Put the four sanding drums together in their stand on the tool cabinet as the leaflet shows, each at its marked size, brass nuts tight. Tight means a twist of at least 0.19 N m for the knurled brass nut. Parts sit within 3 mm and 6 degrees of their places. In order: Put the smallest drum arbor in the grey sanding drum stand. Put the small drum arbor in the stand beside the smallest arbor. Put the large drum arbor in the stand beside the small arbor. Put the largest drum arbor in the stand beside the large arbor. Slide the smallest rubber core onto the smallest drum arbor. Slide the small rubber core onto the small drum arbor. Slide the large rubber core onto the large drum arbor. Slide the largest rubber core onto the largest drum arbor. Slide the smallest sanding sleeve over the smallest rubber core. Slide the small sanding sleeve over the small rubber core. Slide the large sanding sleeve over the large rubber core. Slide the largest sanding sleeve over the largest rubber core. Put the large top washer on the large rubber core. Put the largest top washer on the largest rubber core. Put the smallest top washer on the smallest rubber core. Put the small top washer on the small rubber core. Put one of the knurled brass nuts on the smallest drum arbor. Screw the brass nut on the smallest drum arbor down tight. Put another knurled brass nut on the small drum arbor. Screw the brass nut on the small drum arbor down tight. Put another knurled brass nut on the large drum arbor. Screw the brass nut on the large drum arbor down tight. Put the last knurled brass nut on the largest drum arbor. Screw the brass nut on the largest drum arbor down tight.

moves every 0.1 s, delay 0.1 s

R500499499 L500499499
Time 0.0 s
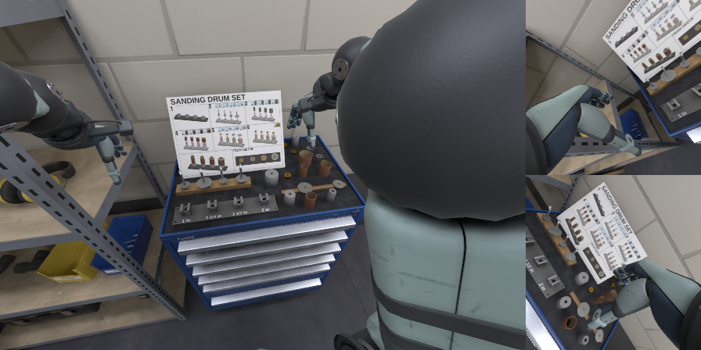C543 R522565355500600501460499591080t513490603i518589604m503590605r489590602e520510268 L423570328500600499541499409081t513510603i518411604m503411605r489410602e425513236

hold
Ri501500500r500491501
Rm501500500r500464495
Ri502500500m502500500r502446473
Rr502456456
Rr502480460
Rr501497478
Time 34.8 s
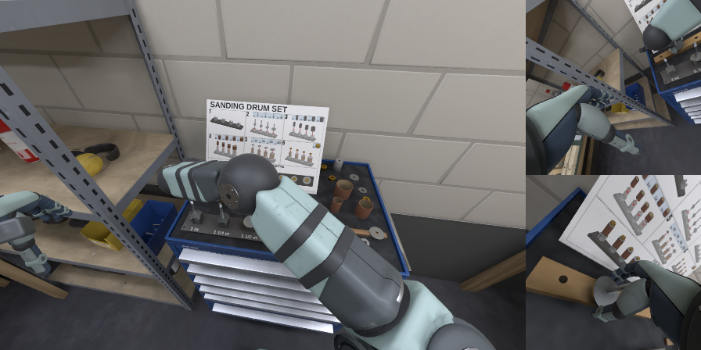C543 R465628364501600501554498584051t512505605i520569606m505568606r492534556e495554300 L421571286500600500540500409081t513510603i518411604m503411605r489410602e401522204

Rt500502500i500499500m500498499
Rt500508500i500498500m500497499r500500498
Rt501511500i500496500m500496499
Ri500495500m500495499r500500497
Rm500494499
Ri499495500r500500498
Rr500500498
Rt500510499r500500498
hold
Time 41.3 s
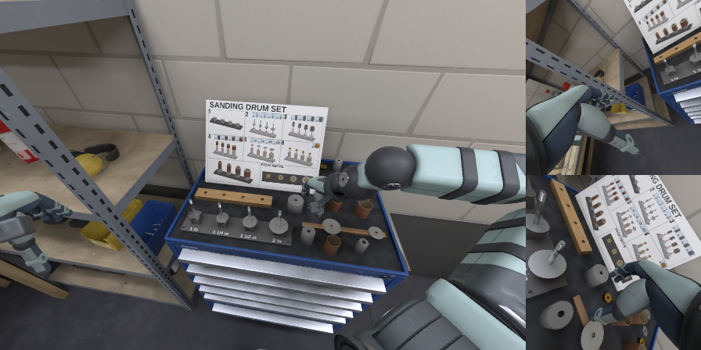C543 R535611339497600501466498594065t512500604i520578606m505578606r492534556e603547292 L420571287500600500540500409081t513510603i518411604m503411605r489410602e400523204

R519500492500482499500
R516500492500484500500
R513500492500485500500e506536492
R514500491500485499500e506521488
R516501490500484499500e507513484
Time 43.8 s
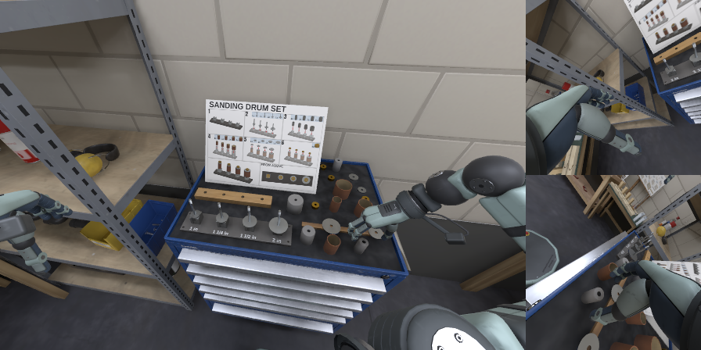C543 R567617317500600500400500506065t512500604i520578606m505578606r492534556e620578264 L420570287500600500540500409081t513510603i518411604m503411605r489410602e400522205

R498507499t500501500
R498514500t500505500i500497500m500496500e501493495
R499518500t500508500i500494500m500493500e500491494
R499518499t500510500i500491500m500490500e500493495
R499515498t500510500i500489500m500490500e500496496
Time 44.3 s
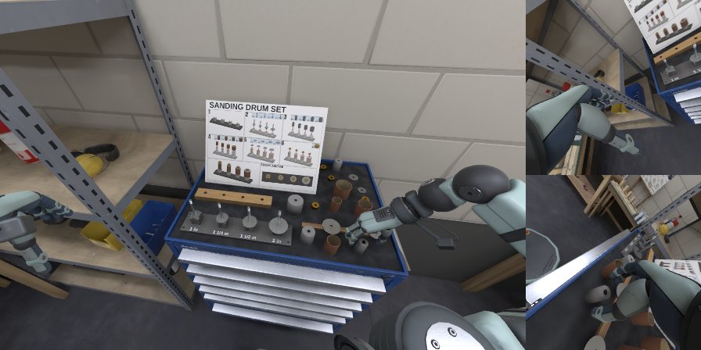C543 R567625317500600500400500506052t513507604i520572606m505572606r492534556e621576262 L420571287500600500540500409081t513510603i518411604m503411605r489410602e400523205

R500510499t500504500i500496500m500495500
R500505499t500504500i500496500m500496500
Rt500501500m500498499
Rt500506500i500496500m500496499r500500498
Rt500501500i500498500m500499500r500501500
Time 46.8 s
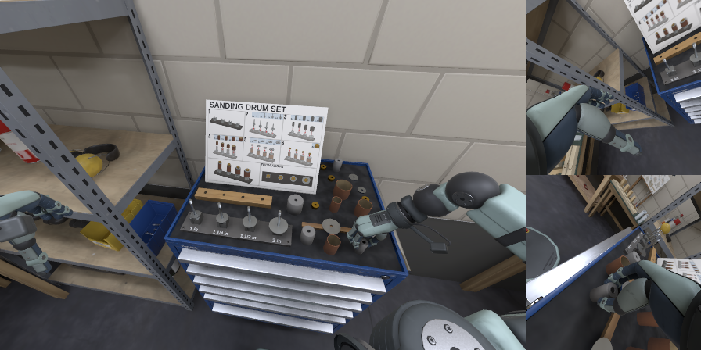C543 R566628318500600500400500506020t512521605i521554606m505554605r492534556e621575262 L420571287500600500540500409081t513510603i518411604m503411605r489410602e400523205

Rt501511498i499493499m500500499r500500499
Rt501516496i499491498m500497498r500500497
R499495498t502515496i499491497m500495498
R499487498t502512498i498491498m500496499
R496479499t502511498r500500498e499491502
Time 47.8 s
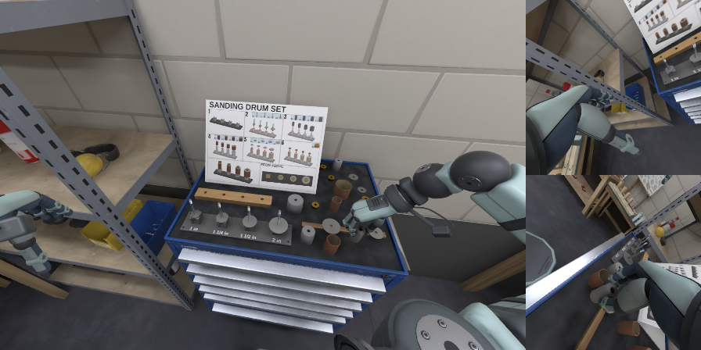C543 R558613319500600500400500506018t512522605i520552606m505553605r492534551e619572269 L420571287500600500540500409081t513510603i518411604m503411605r489410602e400523205

R456477508
R454480508r500501498
R452482508e474498547
R451484508e473490542
R451486508e472483536
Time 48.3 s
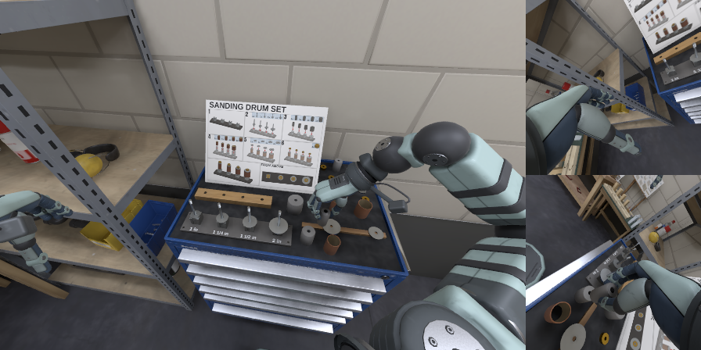C543 R534601323500600500400500506018t512522605i521552606m505553605r492535548e609573294 L420571287500600500540500409081t513510603i518411604m503411605r489410602e400523204

R451487507r499501499e470480532
R451488507e467477528
R451490508e466474523
R451491509t503514496i498490497m500496499r500501500e463475521
R451492509t503516495i498489496m500495498
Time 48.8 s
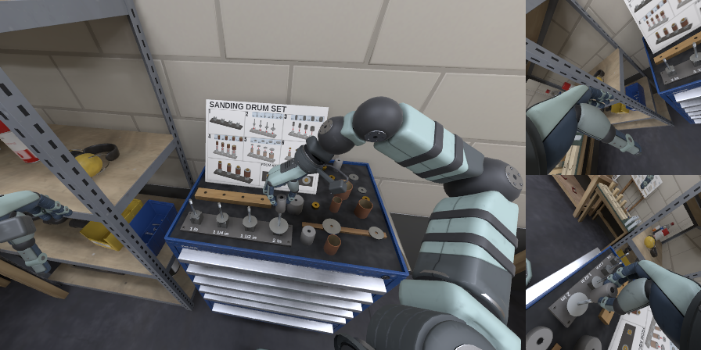C543 R507594328501600500400501506018t512522605i521552606m505553605r491536547e591561310 L420570286500600500540500409081t513510603i518411604m503411605r489410602e401522204

R451494508
R450495508
R450495508i497489496
R451496508
R451498508
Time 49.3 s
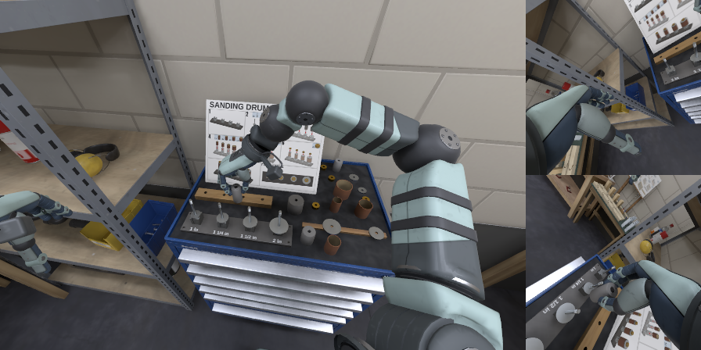C544 R476591333501600500400501506017t512522605i521552606m506552605r491537547e562550320 L420571286500600500541500409081t513510603i518411604m503411605r489410602e401522204

R452499508e451497505
R456501507
R461504506
R470505505
R479508503
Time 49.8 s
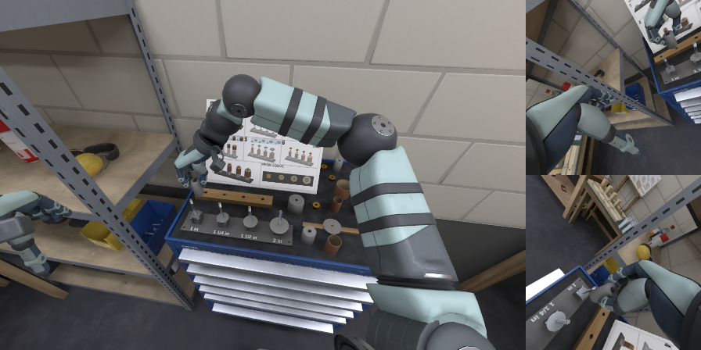C544 R452591337501600500400501506017t512522605i520552606m506552605r491537547e539548321 L421570286500600500540500409081t513510603i518411604m503411605r489410602e401522204

R489507502500500501500
R497503501
hold
hold
hold
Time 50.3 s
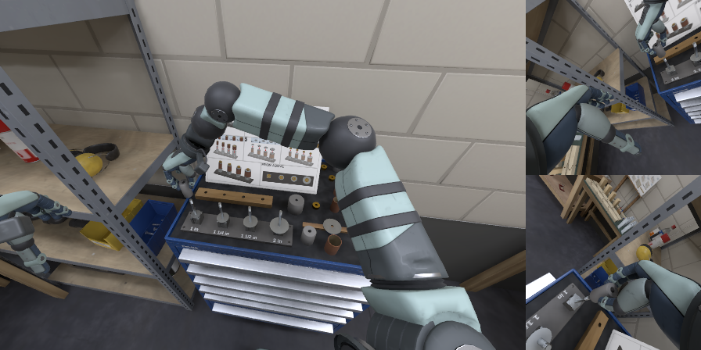C544 R447594338500600500400500506017t512522605i520552606m506552605r491537547e536549321 L421570286500600500540500409081t513510603i518411604m503411605r489410602e401522204

hold
hold
R502499499
R503499499
hold
hold
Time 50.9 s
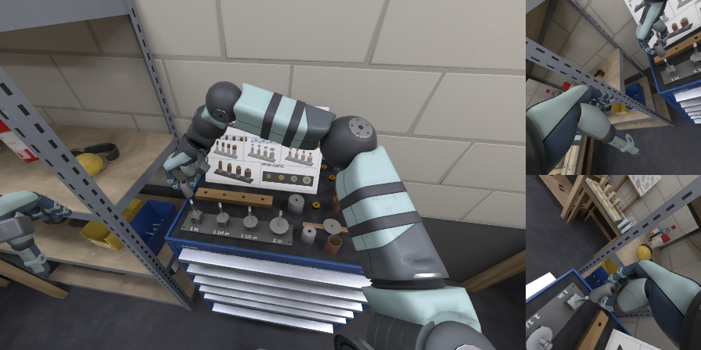C543 R448594338500600500400500506017t512522605i520552606m506552605r491537547e537549321 L421570286500600500540500409081t513510603i518411604m503411605r489410602e401522204

hold
R501504499499500500500
R500508499498500501500
R501508499
R501507499
R501508499t504515496i498488496m499496499
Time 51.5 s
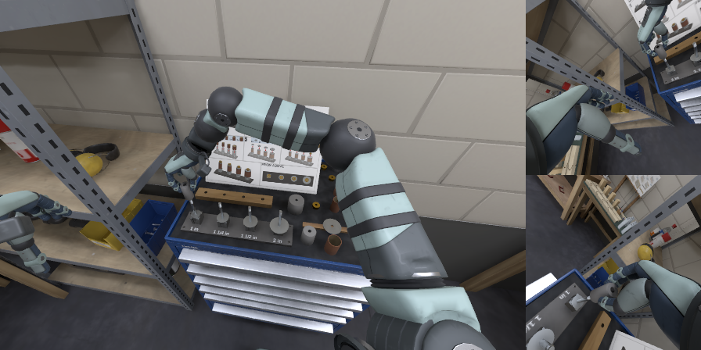C543 R448596338499600498400499506017t512522605i520552606m506552605r491537547e537551322 L421570286500600500540500409081t513510603i518411604m503411605r489410602e401522204

R501510499
R501515499
R501522499
R502527499
R502528499e501520506
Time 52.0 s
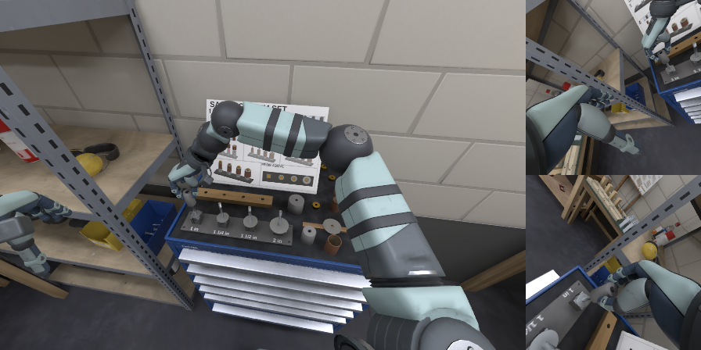C543 R447606338499600498400499506017t513522605i521552606m505552605r491537547e538557324 L421570286500600500540500409081t513510603i518411604m503411605r489410602e401522204

R501524499
R501517499
R501508499
hold
Rt502515496m500497499
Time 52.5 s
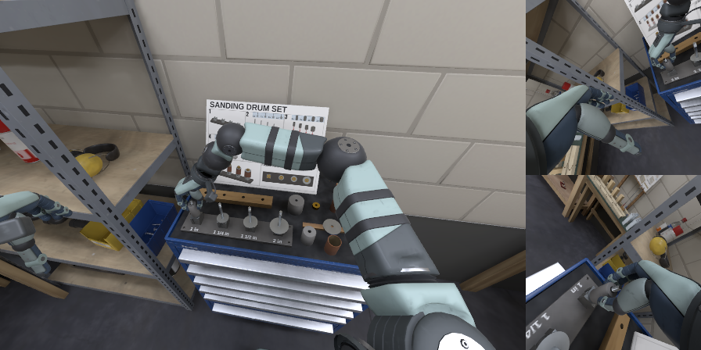C544 R447616338499600498400499506017t514522605i521552606m505552605r491537547e538562325 L421571286500600500540500409081t513510603i518411604m503411605r489410602e401523204

hold
Rt501512497i498490497m500498499
R502498499t501504499i499497499m500499499
Rt501500500i500501500m500500499
R501498499t501499500m500501500
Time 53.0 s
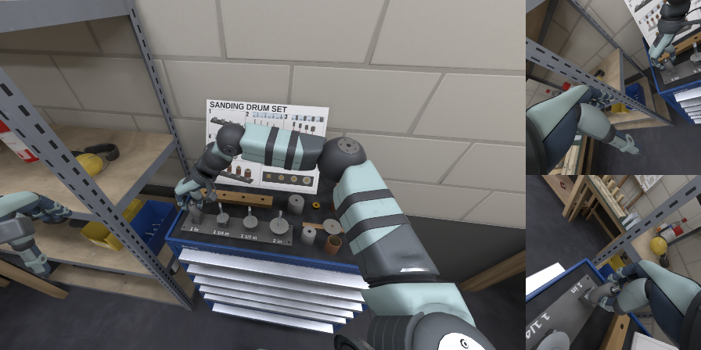C544 R448616338499600498400499506019t513521605i521553606m505553605r491537547e539562325 L421571286500600500540500409081t513510603i518411604m503411605r489410602e401523204

Ri500501500
Rt500499500m500501501
R501498499t500497500i500503500m500503500
R501490499500501500500t500494500i499508499m500507500r500499502
R502483501500502500500t500492500i499511499m500510500r500498505
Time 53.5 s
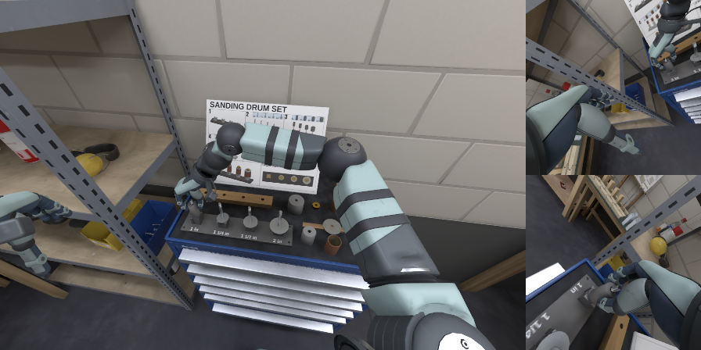C544 R447615338499600498400499506023t513519605i521555606m505554605r491537547e538562325 L421571286500600500540500409081t513510603i518411604m503411605r489410602e401523204

R508481510500504500500t500491500i499511499m500511500r500498505
R517482521500505500500t500495500i499506500r500498505
R531484524500507500500t499499500r500499504
R543485522500508500500m501501500
R550487517500509500500e538499499
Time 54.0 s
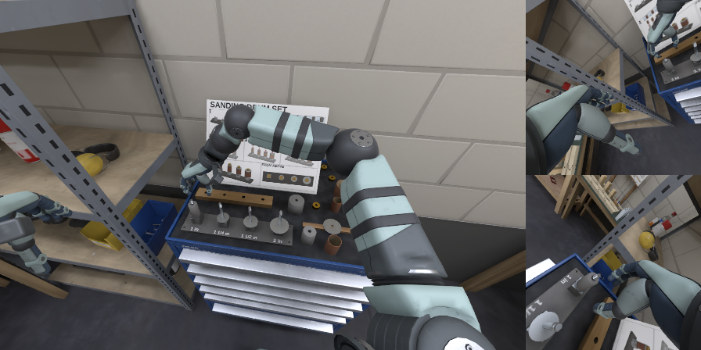C543 R457606347499600498401499516044t513510605i520568606m505567605r491534554e548556324 L421571286500600500540500409081t513510603i518411604m503411605r489410602e401523204

R552489512500509500500r500500501e541502497
R552491508500509500500e542502494
R552492507500510499500e541501491
R552493506500510499500e539502489
R552494506500510499500e537503487
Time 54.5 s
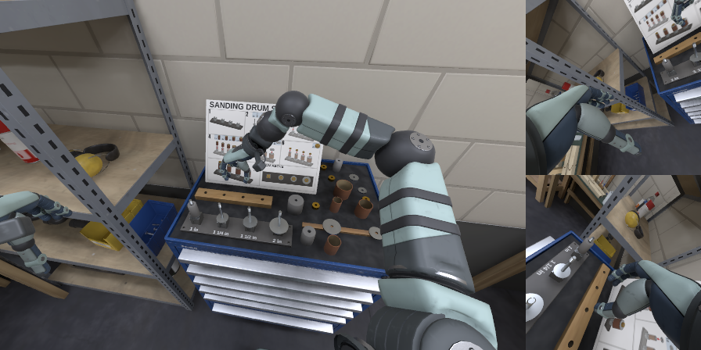C543 R485600354499600498406499533043t512511605i520567606m506567605r491534555e571557320 L420571286500600500540500409081t513510603i518411604m503411605r489410602e401523204

R553495506501510499500e537506485
R553496506500511499500e535505483
R553497506500511500500e532506482
R552498506500511500500
R552499507500511499500
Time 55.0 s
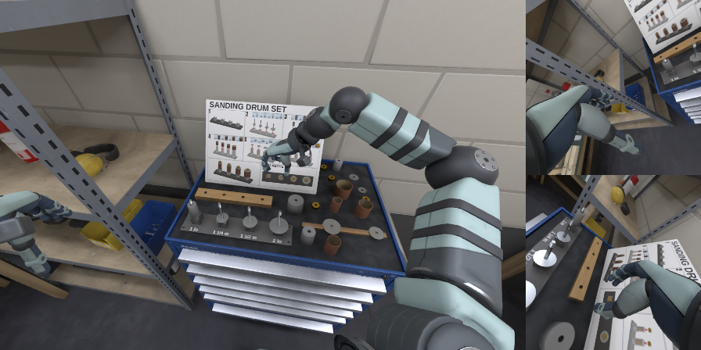C543 R511598358499600499413499550043t512511605i520567606m506567605r491534555e588560313 L420570286500600500540500409081t513510603i518411604m503411605r489410602e401523204

R551500509500511499500
R551502511500511499500
R550503512500510499500
R550504514500510499500
R549505516501511499500
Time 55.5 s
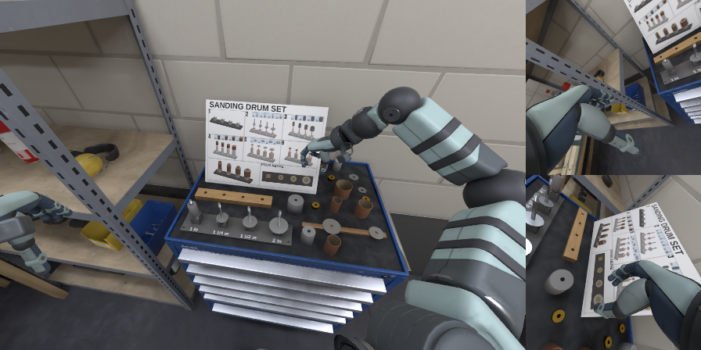C543 R539599365499600499425500567043t512511605i520567606m506567605r491534555e600564303 L420570286500600500540500409081t513510603i518411604m503411605r489410602e401523204

R546508520501510500500
R543511524500510500500
R539513529500510499500
R534515534501509499500
R526518538501509499500
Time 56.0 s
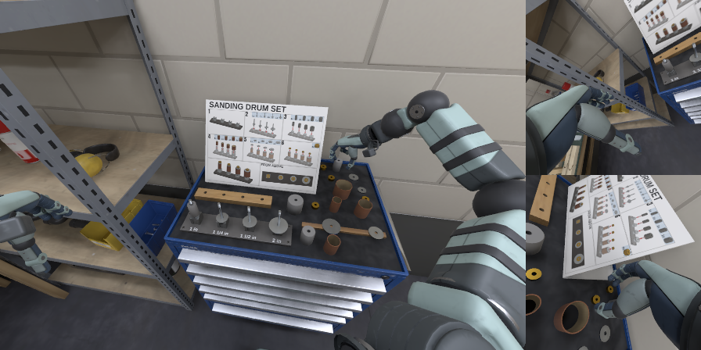C543 R564605378499600499440500580043t512511605i520567606m506567605r491534555e603567301 L420570286500600500540500409081t513510603i518411604m503411605r489410602e400523204

R519520540501508499500
R511518538501507499500
R504516534501506500500
R499513527501505500500
R498509519
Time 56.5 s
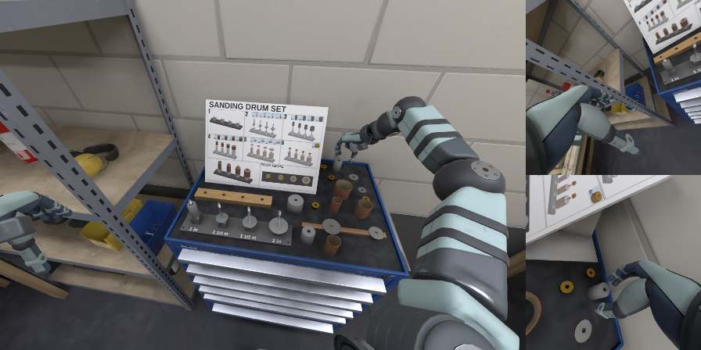C544 R574615399500600500452500588043t512511605i520567606m506567605r491534555e589565313 L420570286500600500540500409081t513510603i518411604m503411605r489410602e400523204

R498504509500502500500
hold
hold
hold
hold
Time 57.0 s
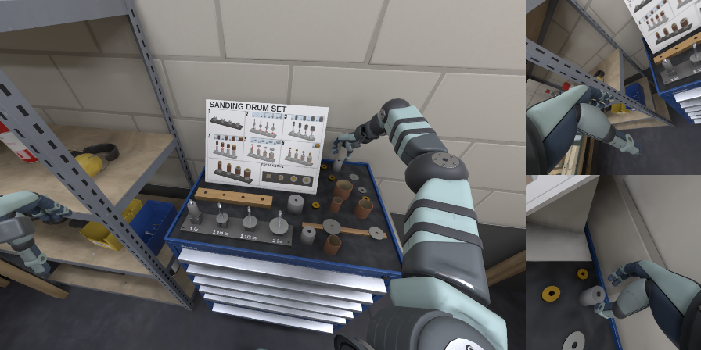C544 R574618405500600500455500589043t512511605i520567606m506567605r491534555e581566318 L420570286500600500540500409081t513510603i518411604m503411605r489410602e401522204

hold
R498499498
R497499498
hold
hold
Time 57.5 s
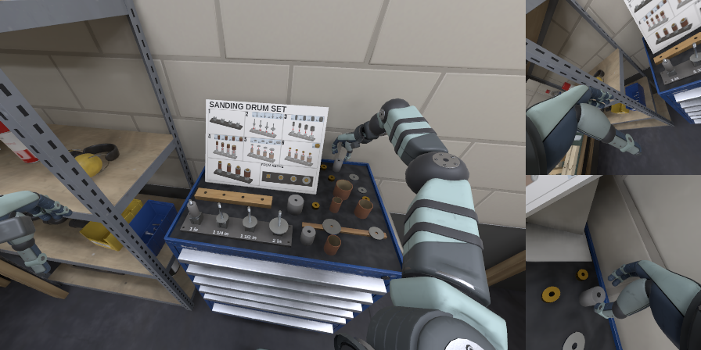C544 R573618405500600500455500589043t512511605i520567606m506567605r491534555e581566318 L420570286500600500540500409081t513510603i518411604m503411605r489410602e401522204

R500505497
R500512496
R501516497
R500516497
R499512498
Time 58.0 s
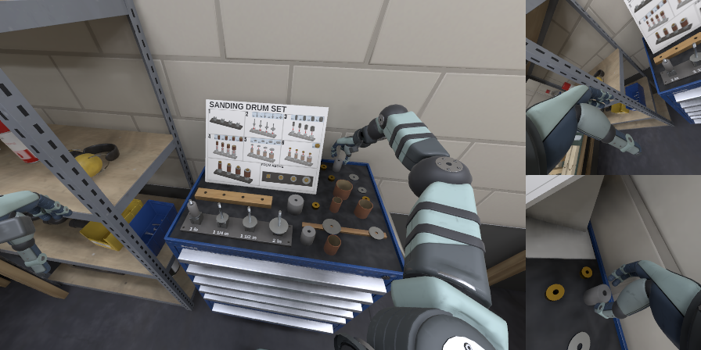C544 R573623404500600500455500589043t512511605i520567606m506567605r491534555e584568317 L420570286500600500540500409081t513510603i518411604m503411605r489410602e401522204

R500508498
R499504498
hold
hold
hold
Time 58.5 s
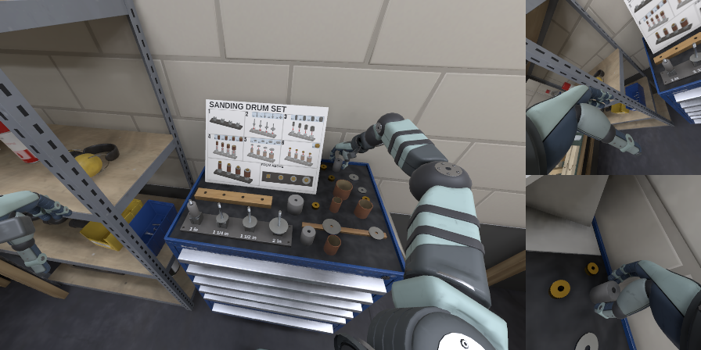C544 R573627404500600500455500589043t512511605i520567606m506567605r491534555e585570316 L420570286500600500540500409081t513510603i518411604m503411605r489410602e401522204

hold
hold
R500498498
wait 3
Rt500504500i500496500m500496500
Rt500505500i500495500m500495500
Rt500505500i500495500m500495500
Rt500505500i500494500m500495500
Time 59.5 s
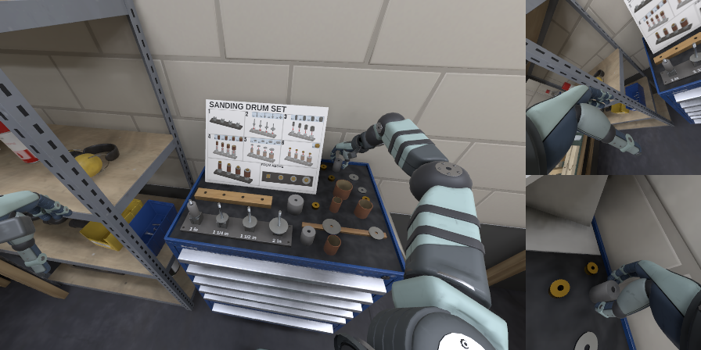C544 R574627404500600500455500589038t512514605i520565606m506564605r491534555e585570316 L420570286500600500540500409081t513510603i518411604m503411605r489410602e401522204

Rt500505500i500494500m500495500
Rt500505500i500494500m500495500
Rt500506500i500498500m500495500
Rt500505499i500497499m500498499
Rt501510497i500495498m499497498r500500498
